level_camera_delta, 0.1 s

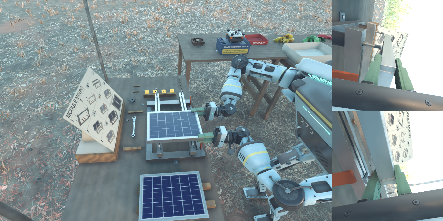R 151 703 732, -100 0 -7, 0 -100 -1, 25. L 167 704 546, -100 0 -8, 0 -100 -1, 25. Base. Camera 1643, 0 69 73, 100 0 0

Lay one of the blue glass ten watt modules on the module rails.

R500517500500501501475 L501518500500501502475 B500500500
